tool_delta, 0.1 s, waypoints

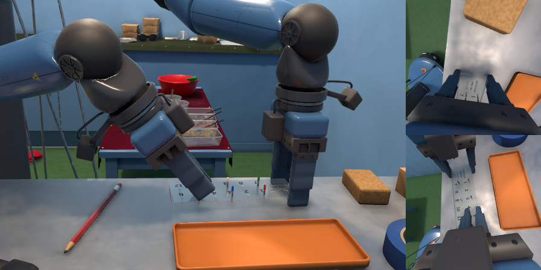R 6 240 495, 61 79 11, 18 0 -98, 13. L 139 260 539, 0 100 0, 18 0 -98, 60. Camera 276, 1 32 95, 100 -4 0

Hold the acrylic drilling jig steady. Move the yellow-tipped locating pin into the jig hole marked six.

R501500500499500501487 L500500500500501499490
